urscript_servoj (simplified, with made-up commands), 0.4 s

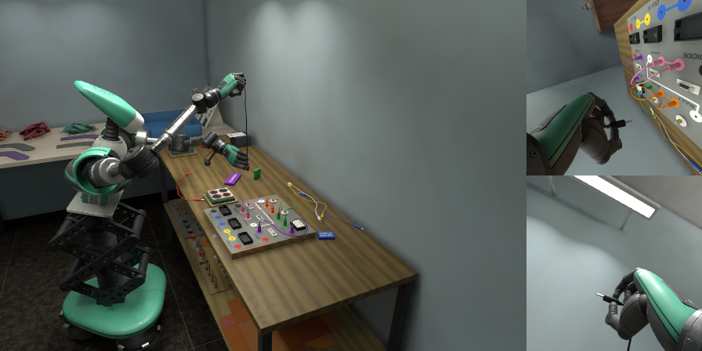R joints 133 43 -84 87 30 -25 81, 684 -89 1362, 83 47 -29, 33 0 94, 1, tips 18 34 106, 19 56 107, 7 45 63, -10 43 56, -22 42 51. L joints 93 7 -65 78 39 -47 -40, 698 -142 1020, 91 1 -42, -1 100 -1, 0, tips 16 -35 106, 19 -55 106, 7 -45 63, -10 -43 56, -22 -42 51. Torso joints 149. Base. Camera 540 -1677 1667, 13 90 -41, 99 -14 0
right: servoj([2.3141, 0.7502, -1.4665, 1.5156, 0.5154, -0.4366, 1.4103])
right: rq_move(253)
right: set_thumb([0.018, 0.034, 0.106])
right: set_index([0.019, 0.056, 0.107])
right: set_middle([0.007, 0.045, 0.063])
right: set_ring([-0.010, 0.043, 0.056])
right: set_little([-0.022, 0.042, 0.051])
left: servoj([1.6269, 0.1243, -1.1327, 1.3554, 0.6783, -0.8207, -0.6937])
left: rq_move(255)
left: set_thumb([0.016, -0.035, 0.106])
left: set_index([0.019, -0.055, 0.106])
left: set_middle([0.007, -0.045, 0.063])
left: set_ring([-0.010, -0.043, 0.056])
left: set_little([-0.022, -0.042, 0.051])
set_torso([0.149])
set_base([0.000, 0.000, 0.0000])

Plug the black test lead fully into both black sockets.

right: servoj([2.3183, 0.7507, -1.4662, 1.5208, 0.5172, -0.4420, 1.4093])
right: rq_move(255)
right: set_thumb([0.019, 0.042, 0.103])
right: set_index([0.021, 0.048, 0.103])
right: set_ring([-0.010, 0.044, 0.055])
right: set_little([-0.021, 0.042, 0.051])
left: servoj([1.6266, 0.1294, -1.1309, 1.3658, 0.6771, -0.8243, -0.6909])
left: rq_move(254)
left: set_thumb([0.020, -0.053, 0.095])
left: set_index([0.022, -0.039, 0.096])
left: set_ring([-0.010, -0.044, 0.055])
set_base([-0.005, 0.005, -0.0222])
